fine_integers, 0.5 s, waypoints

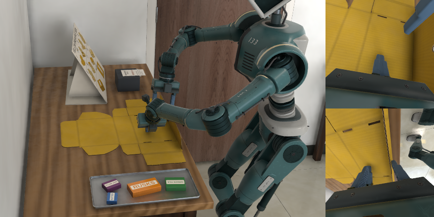R 442 -46 82, 11 24 -96, -97 -17 -15, 66. L 502 23 18, 11 -61 -79, -99 -16 -1, 0. Base. Camera 577 1699 976, -7 -89 -46, -100 6 4
44174,-4620,8189,-22180,18418,982,6551,50231,2333,1819,20003,-17068,7020,0,0,0,0

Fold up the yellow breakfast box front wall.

48258,-4074,4004,-22442,18721,1534,6492,49973,2475,160,20114,-17176,6659,29,-6,-3,-1
